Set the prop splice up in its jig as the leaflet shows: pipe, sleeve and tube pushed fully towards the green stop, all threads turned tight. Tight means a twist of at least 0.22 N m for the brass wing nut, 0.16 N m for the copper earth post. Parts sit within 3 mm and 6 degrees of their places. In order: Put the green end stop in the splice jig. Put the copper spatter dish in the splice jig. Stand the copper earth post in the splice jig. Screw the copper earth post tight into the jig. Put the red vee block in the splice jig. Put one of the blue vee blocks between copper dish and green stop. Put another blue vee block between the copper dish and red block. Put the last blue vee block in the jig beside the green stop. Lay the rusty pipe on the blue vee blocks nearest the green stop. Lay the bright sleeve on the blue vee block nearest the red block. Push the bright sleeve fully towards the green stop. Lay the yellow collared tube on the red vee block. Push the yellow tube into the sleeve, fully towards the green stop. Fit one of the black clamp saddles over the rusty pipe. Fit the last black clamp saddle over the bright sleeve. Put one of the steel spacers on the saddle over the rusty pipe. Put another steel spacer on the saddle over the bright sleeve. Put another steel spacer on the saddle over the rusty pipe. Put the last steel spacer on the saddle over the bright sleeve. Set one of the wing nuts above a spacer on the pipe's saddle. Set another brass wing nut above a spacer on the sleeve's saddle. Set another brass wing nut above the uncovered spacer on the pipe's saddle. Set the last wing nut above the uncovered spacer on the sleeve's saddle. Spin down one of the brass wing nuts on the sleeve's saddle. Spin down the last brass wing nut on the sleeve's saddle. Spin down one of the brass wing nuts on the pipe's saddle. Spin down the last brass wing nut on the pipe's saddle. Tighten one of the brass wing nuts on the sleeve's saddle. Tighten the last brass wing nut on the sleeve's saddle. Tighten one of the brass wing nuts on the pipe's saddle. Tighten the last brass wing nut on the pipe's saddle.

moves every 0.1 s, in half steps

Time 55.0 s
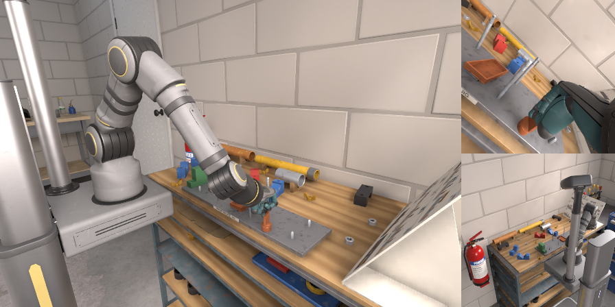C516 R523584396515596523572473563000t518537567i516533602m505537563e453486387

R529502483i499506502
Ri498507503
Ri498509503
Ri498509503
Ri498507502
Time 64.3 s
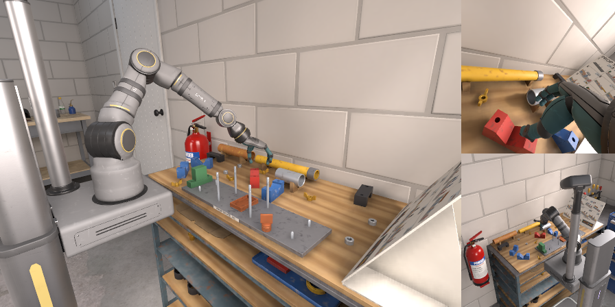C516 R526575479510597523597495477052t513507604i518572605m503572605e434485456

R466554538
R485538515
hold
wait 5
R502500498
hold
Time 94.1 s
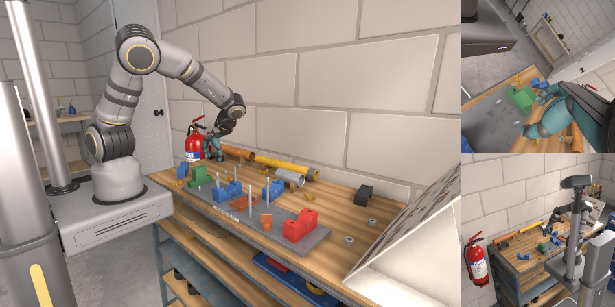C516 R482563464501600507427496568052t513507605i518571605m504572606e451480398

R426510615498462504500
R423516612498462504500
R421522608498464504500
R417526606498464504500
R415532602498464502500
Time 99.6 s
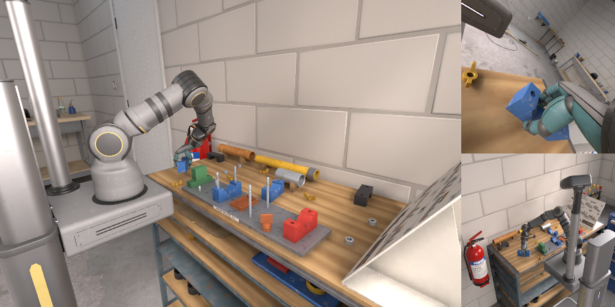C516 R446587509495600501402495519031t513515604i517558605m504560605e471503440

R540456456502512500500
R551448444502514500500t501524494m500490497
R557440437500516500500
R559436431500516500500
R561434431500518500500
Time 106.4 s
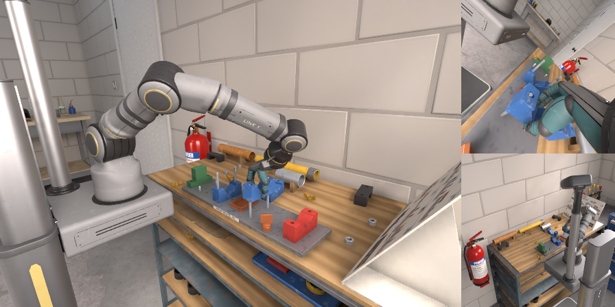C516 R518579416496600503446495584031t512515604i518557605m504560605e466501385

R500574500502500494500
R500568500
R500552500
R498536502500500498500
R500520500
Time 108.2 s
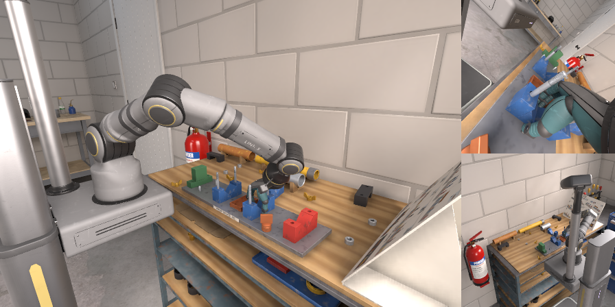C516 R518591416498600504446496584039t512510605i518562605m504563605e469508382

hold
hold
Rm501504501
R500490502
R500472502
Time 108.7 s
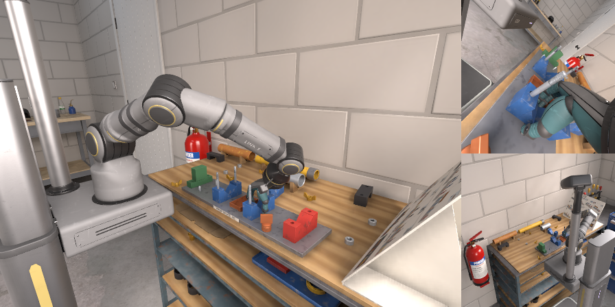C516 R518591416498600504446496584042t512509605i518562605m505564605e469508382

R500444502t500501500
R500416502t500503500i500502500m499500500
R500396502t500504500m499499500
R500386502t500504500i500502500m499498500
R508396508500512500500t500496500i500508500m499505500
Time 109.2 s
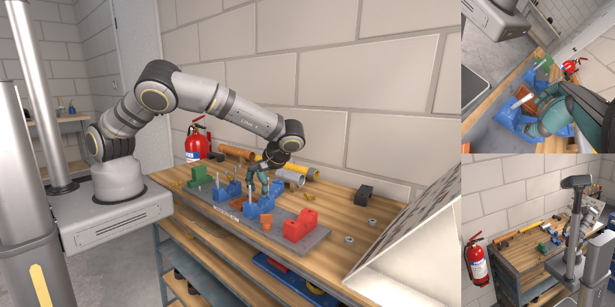C516 R518577416498600503446496584041t513511605i518564605m504566606e464499384

R517416517500532500500
R529444527502552500500
R536470534502564500500t500498500
R540488538502570500500
R542496538500574500500
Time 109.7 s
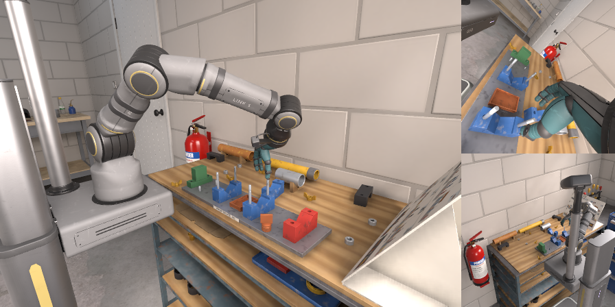C516 R524563421500600504476496597052t512507605i518571605m503571606e460492386

R542498538500574500500
R542500538502574500500
R542502538502574500500
R542500538502574498500
R542500538500574498500
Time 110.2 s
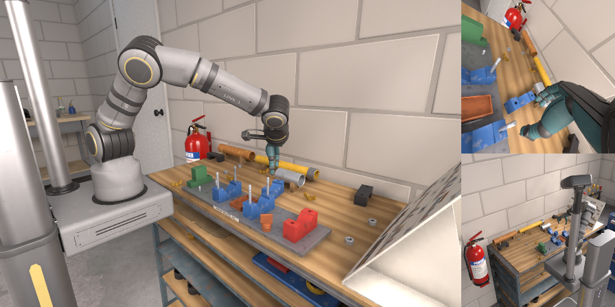C516 R533563429501600504529496596052t512507605i518571605m503571606e456487390

R542500538500574498500
R542500538500574498500
R542500540500574498500
R542500540500574500500
R542502540500574500500
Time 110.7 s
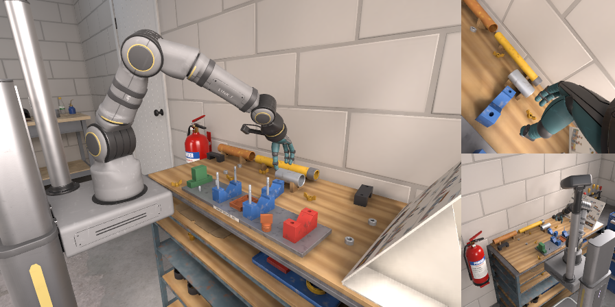C516 R541563437503600503573496568052t512507605i518571605m503571606e455482400

R542500538498574498500
R542500540498574498500
R540492538498572498500
R538480536500570498500
R523470531498568496500
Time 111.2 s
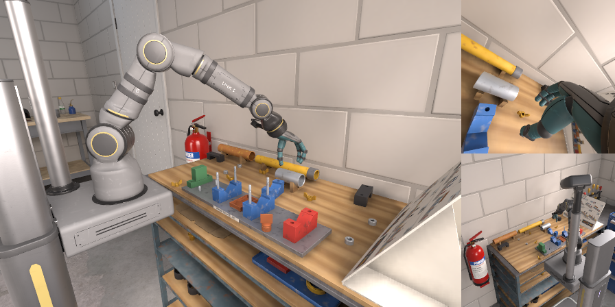C516 R549563444503600501597497522052t512507605i518571605m503571606e455480422

R497468526498568496500
R471472523496570498500
R455482518498572498500
R451492518498574498500
R451502518496574498500
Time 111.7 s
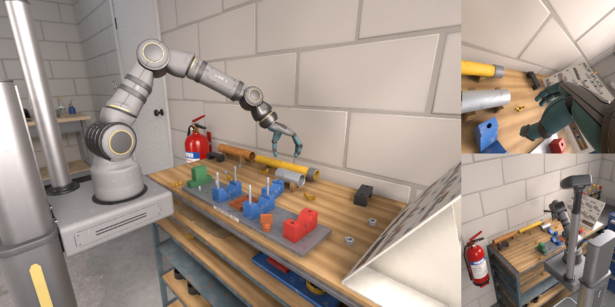C516 R545559449504600500596496473052t512507605i518571605m503571606e446482443

R453520516496572498500
R459546514496570500500
R471576511498562500500
R484602505498548500500
R494604502498532500500
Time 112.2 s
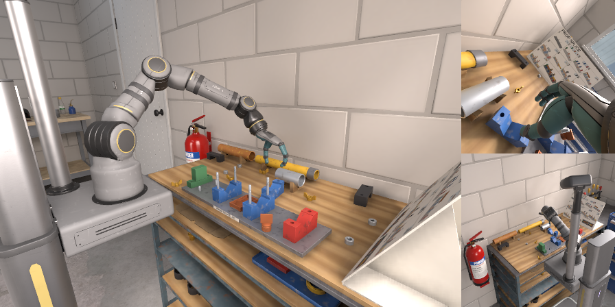C516 R537569452504600497573495432052t512507605i518571605m503571606e443492459

R498588498498518500500
R500558498
R500530498
R500512500
hold
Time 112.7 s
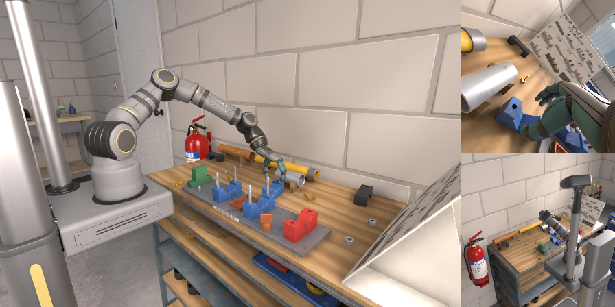C516 R537581452504600495568494427052t512507605i518571605m503571606e446500464

hold
hold
R502510498
R502522496502500500500
R502538496
R502548496
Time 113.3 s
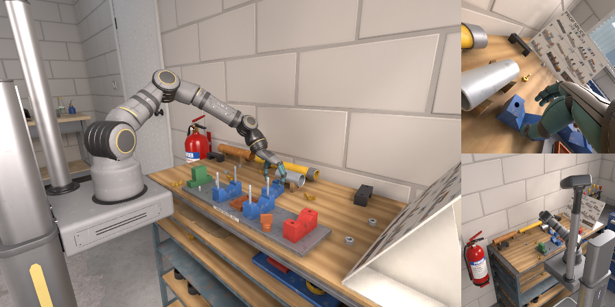C516 R537584451504600496568495427052t512507605i518571605m503571606e447501464

R500552498
R500550500
R500542500
R500532500
R500520498
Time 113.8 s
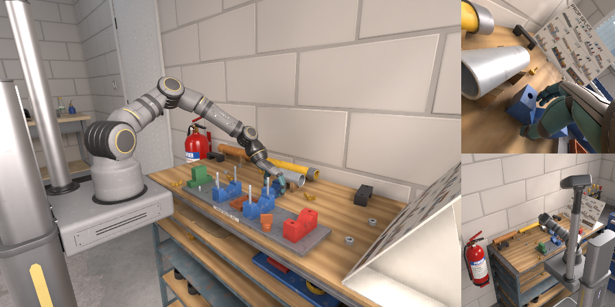C516 R537594451504600496568495427052t512507605i518571605m503571606e449507466

hold
hold
Rt500503500i500497500m500497500
Rt500508500i500492500m500491500
Rt500512500i500488500m500488500
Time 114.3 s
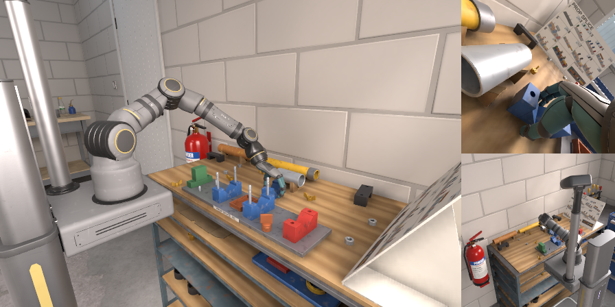C516 R537595451504600497568495427046t512508605i518567605m503566606e450507466

Ri500488500m500487500
Rt500511500i500489500m500497500
R500502500t500511500i500495500m500501499
Rt501505499i500498499m500496498
Rt501513497i499492497m500492497
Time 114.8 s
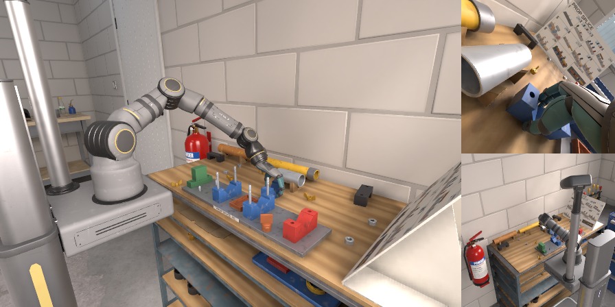C516 R537595451504600497568495427034t512514605i518559606m503562606e450507466

Rt502521494i499486495m501488497
Rt502523494i499486496
R500500498t502525493i500486496
R502488498
R502476498t502524494m500490497
R502464500
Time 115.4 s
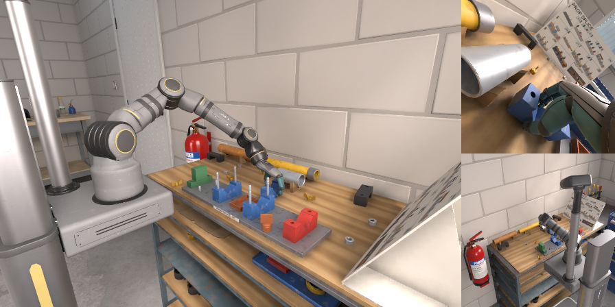C516 R537594451504600496568495427031t513515604i518558605m504560606e449506466

R500462500
R500470500
R500482498
hold
hold
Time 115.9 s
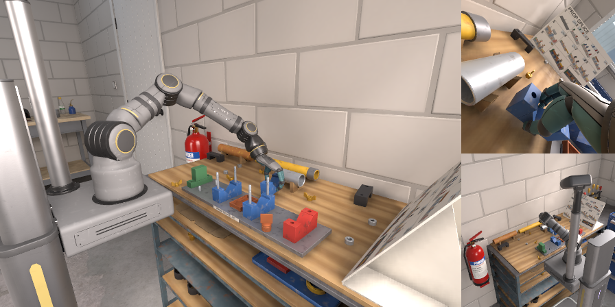C516 R537589451504600496568495427031t513515604i518557605m504560606e448504465

hold
R494492508500502502500
R485484517
R470470535500504502500
R458462546500504502500
R445452555500506502500
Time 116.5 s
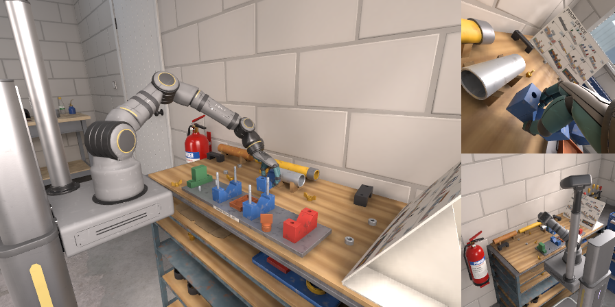C516 R533585456503600496567495426031t513515604i518557605m504560606e444502466

R435450559500506504500
R423450554500506504500
R412456548500508506500
R402464533500508506500
R395474521500508506500
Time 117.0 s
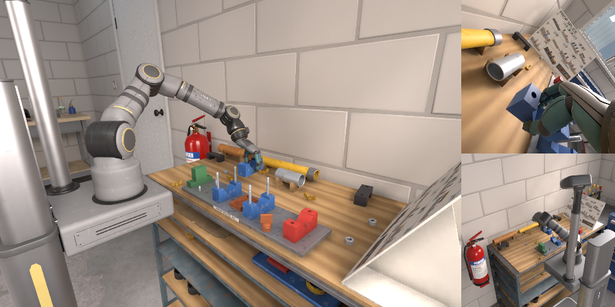C516 R517576467500600496563497423031t513515604i518557605m504560606e432495466

R392484507498508504500
R390490497498508504500
R390494489498508504500
R389498485500508506500
R389500483500508506500
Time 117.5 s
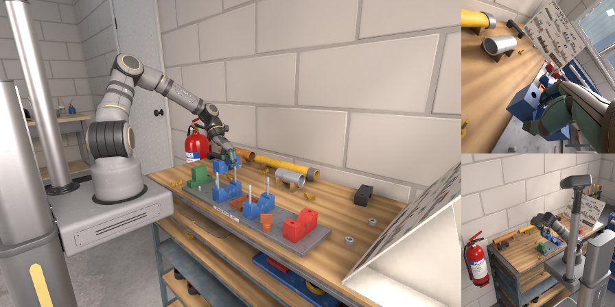C516 R494574467498600496559498419031t513515604i518557605m504560606e417487460

R395506483500508506500e454468454
R422526488
R452546492
R480552497
R494544498
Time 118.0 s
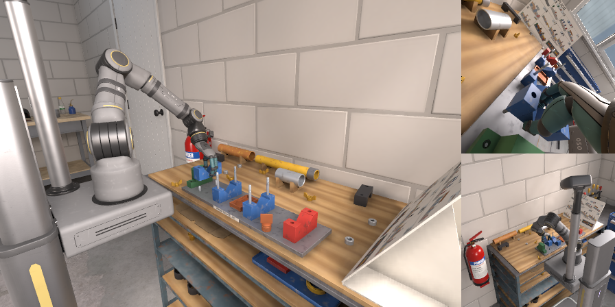C516 R479580465496600496556499417031t513515604i518557605m504560606e410485457

R500526498
hold
R502502498
hold
hold
R502500498
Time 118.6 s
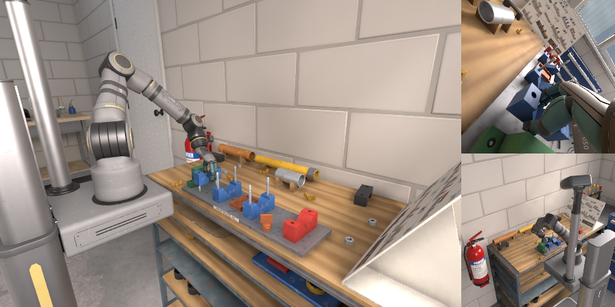C516 R479584465495600496556499417031t513515604i518557605m504560606e411487459

R502504498500500502500
R502506500
R502506500
R502506500
R502508500
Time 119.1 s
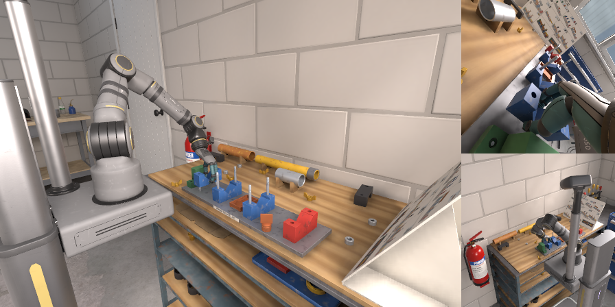C516 R479586465494600496556500417031t513515604i518557605m504560606e411488460

R502508500
R502510500
R500512498
R500516498
R500520498
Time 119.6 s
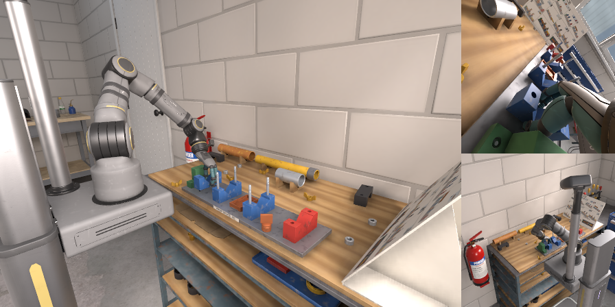C516 R479589465494600496556500417031t513515604i518557605m504560606e412489462

R502520498
R502514500
hold
hold
hold
R502500498t501512498i499493498m500495499
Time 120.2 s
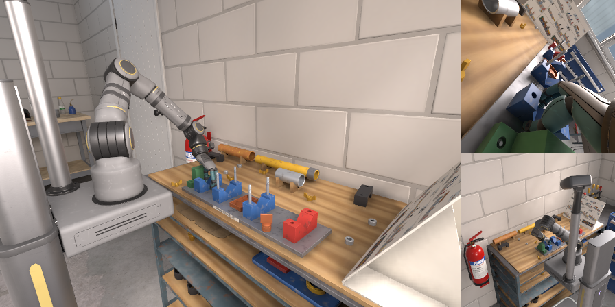C516 R479591465495600496556500417031t513515604i518557605m504560606e412491463

R504500496t501500500i500499500m500499500
Rt500499500i500501500m500501500
Rt500499500i500502500m500502500
Rt500499500i500503500m500503500
R502496498t500499500i500503500m500504500
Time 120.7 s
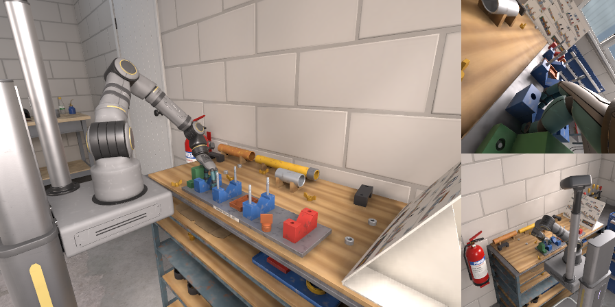C516 R479591464494600496556500417037t513511605i518560605m504562606e412491463

R502482498t500498500i500503500
R502464498t500498499i500504500m500504500
R504436502500498500500t500494499i500510500m500508499
R512416511500492500500t500490500i500515501m500513500
R532414534500476498500t500492500i500513500
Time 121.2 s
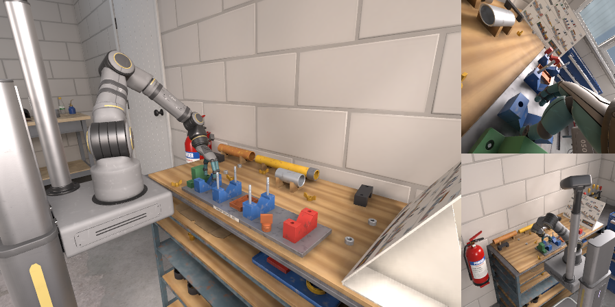C516 R480581465495600496558500419057t513503604i518573606m504574606e411486458

R551428563500460496500m500507500
R556454593500444494500
R547476614500438494500
R534492628502434494500
R528500631502434494500
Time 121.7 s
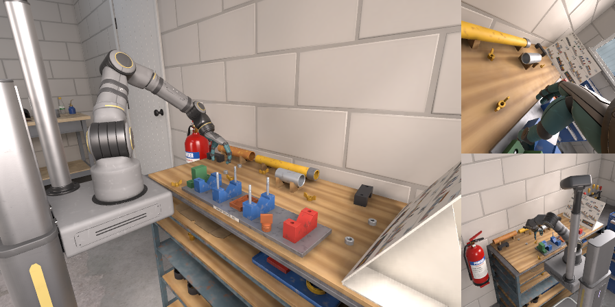C516 R490573486500600495585498447064t513501604i518578605m503578605e412485458

R526502633504432494500
R526504633504432494500
R526502633504432494500
R526502635504432494500
R526502633504432494500
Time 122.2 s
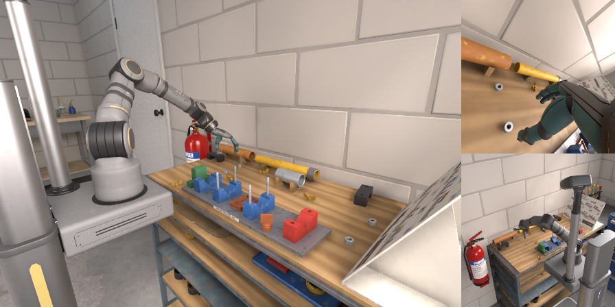C516 R495573513505600498600495492065t513501604i518578605m504578605e416491464

R528504633504432494500
R528504633506432494500
R528504633506432494500
R526502633506434494500
R526502631504434494500
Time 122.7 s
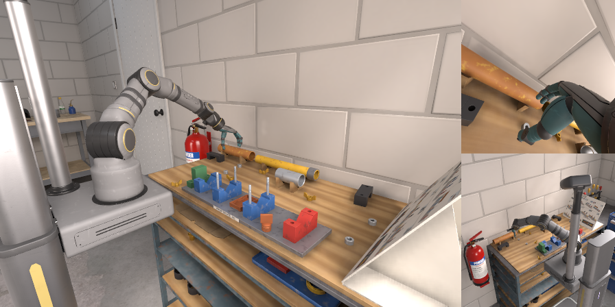C516 R501574541509600503592490539065t513501604i518578605m504578605e428498469

R526508625504436494500
R527514611506442494500
R522524579506460496500
R516530547506476498500
R507526520
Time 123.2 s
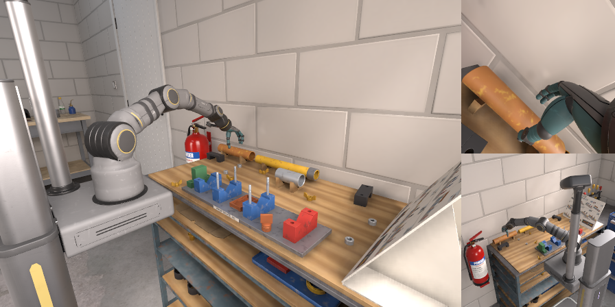C516 R505578560510599508575487565065t513501604i518578605m503578605e443512472

R504516506
hold
hold
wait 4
R502498496
hold
